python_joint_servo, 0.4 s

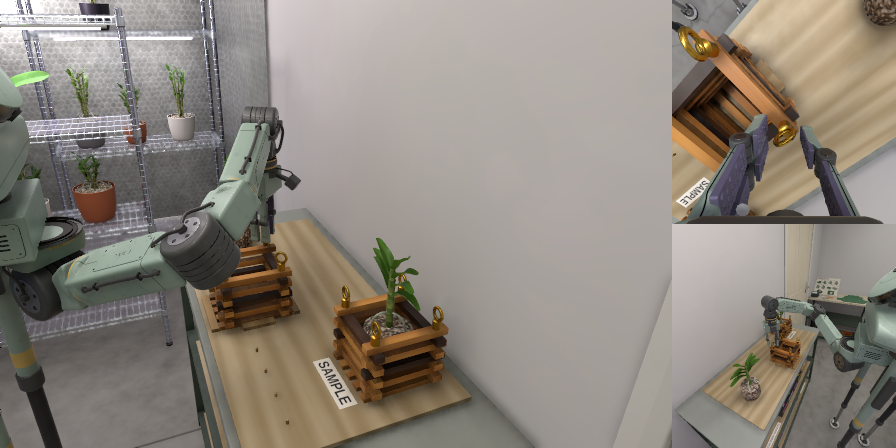R joints 49 109 -65 104 116 -108 -74, 649 58 986, 0 0 -100, 67 74 0, 36. Torso joints 556. Base. Camera 396 -921 1454, 37 84 -41, 92 -39 2
arm.servo_j([0.848, 1.905, -1.137, 1.813, 2.023, -1.886, -1.289])
arm.gripper.move(0.036)
torso.move(0.556)
base.move(0.000, 0.000, 0.000)

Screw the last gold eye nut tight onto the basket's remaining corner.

arm.servo_j([0.846, 1.900, -1.132, 1.814, 2.017, -1.892, -2.277])
